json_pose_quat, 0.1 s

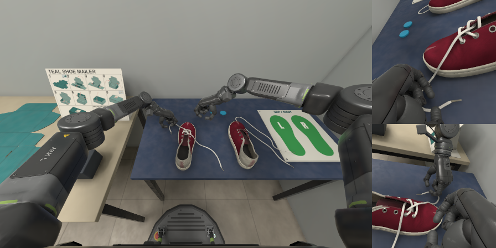R 522 -85 154, -25 12 -96, 47 88 -1, 5, tips 17 32 106, 18 61 108, 7 43 74, -10 40 66, -21 39 59. L 579 99 20, -24 -9 -97, -34 94 0, 6, tips 17 -32 107, 18 -62 108, 6 -43 74, -10 -40 66, -21 -39 60. Base. Head 0 46. Camera 101 0 602, 65 0 -76, 0 -100 0
{"right": {"position": [0.522, -0.085, 0.154], "rotation": [0.136, -0.241, -0.960, -0.029], "gripper": 0.005, "thumb": [0.017, 0.032, 0.106], "index": [0.018, 0.061, 0.108], "middle": [0.007, 0.043, 0.074], "ring": [-0.010, 0.040, 0.066], "little": [-0.021, 0.039, 0.059]}, "left": {"position": [0.579, 0.099, 0.020], "rotation": [0.129, 0.173, -0.976, 0.022], "gripper": 0.006, "thumb": [0.017, -0.032, 0.107], "index": [0.018, -0.062, 0.108], "middle": [0.006, -0.043, 0.074], "ring": [-0.010, -0.040, 0.066], "little": [-0.021, -0.039, 0.060]}, "base": [0.000, 0.000, 0.000], "head": [-0.001, 0.800]}

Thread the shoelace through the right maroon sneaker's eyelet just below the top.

{"right": {"thumb": [0.017, 0.033, 0.107], "middle": [0.007, 0.043, 0.073]}, "left": {"position": [0.580, 0.100, 0.020], "rotation": [0.128, 0.174, -0.976, 0.022], "ring": [-0.010, -0.040, 0.065]}}
